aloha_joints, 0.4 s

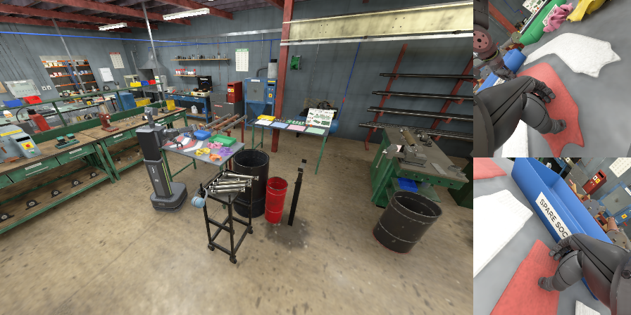R joints 93 50 -123 95 47 -38 72, 586 -258 833, 1 0 -100, 100 3 1, 44, tips 12 11 104, 18 68 105, 3 67 105, -10 68 102, -23 70 91. L joints 83 -4 -115 114 33 -66 90, 308 -163 835, 0 0 -100, -68 73 0, 44, tips 13 -11 104, 18 -67 105, 3 -68 106, -10 -68 102, -23 -70 91. Torso joints 704. Base. Camera -1776 -1369 1990, 85 15 -51, 16 -99 -2
[1.448, -0.063, -2.006, 1.989, 0.577, -1.146, 1.573, 0.54, 0.013, -0.011, 0.104, 0.018, -0.067, 0.105, 0.003, -0.068, 0.106, -0.010, -0.068, 0.102, -0.023, -0.070, 0.091, 1.618, 0.867, -2.140, 1.654, 0.817, -0.667, 1.263, 0.54, 0.012, 0.011, 0.104, 0.018, 0.068, 0.105, 0.003, 0.067, 0.105, -0.010, 0.068, 0.102, -0.023, 0.070, 0.091, 0.704, 0.000, 0.000, 0.000]

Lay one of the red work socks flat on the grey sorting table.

[1.440, -0.064, -2.011, 1.980, 0.572, -1.141, 1.571, 0.55, 0.012, -0.011, 0.105, 0.018, -0.067, 0.105, 0.003, -0.068, 0.105, -0.010, -0.068, 0.102, -0.023, -0.070, 0.091, 1.612, 0.863, -2.141, 1.645, 0.818, -0.661, 1.262, 0.54, 0.013, 0.011, 0.104, 0.018, 0.068, 0.105, 0.003, 0.067, 0.105, -0.010, 0.068, 0.102, -0.023, 0.070, 0.091, 0.704, 0.000, 0.000, 0.000]
